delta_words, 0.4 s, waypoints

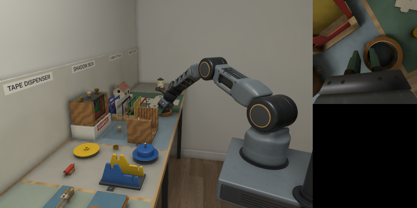R 24 473 1236, -45 84 29, 55 1 83, 26. Base. Camera 1361, 0 33 94, 100 0 0

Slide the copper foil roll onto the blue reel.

R left 1 down 5 close 26 B500500500
